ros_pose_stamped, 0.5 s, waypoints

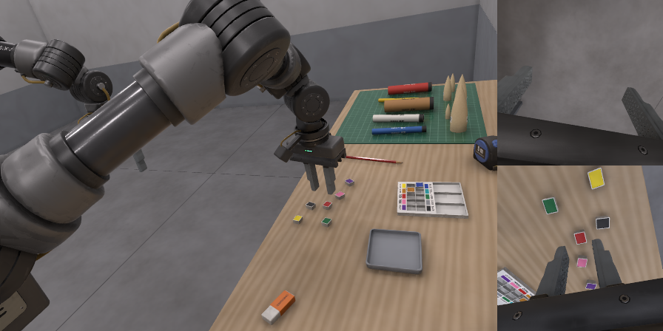R 584 -489 64, 7 -2 -100, 23 97 0, 30. L 489 -6 154, 0 0 -100, 0 100 0, 110. Camera -29 -707 474, 75 48 -45, 43 -87 -22
right_pose: {position: {x: 0.5842, y: -0.4888, z: 0.0641}, orientation: {x: 0.117, y: 0.992, z: -0.005, w: 0.037}}
right_gripper: {position: 0.0297}
left_pose: {position: {x: 0.4889, y: -0.0061, z: 0.1542}, orientation: {x: 0.000, y: -1.000, z: -0.001, w: 0.000}}
left_gripper: {position: 0.1100}

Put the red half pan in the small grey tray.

right_pose: {position: {x: 0.5950, y: -0.4916, z: 0.0500}, orientation: {x: 0.120, y: 0.992, z: -0.004, w: 0.044}}
left_pose: {position: {x: 0.4883, y: -0.0063, z: 0.1544}, orientation: {x: 0.000, y: -1.000, z: 0.000, w: 0.000}}
